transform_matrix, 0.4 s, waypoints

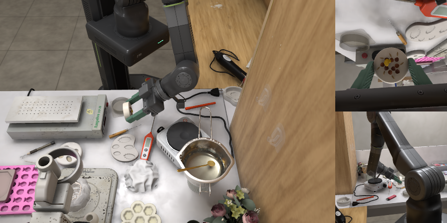R 413 -327 84, -50 -60 -62, 77 -64 1, 63. Camera 884 -657 789, -42 46 -78, 72 69 1
matrix: 0.403 0.767 -0.499 0.413 0.473 -0.641 -0.604 -0.327 -0.783 0.007 -0.621 0.084; gripper: 0.063

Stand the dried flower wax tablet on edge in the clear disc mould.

matrix: 0.372 0.767 -0.522 0.365 0.445 -0.641 -0.625 -0.307 -0.815 0.000 -0.580 0.079; gripper: 0.055
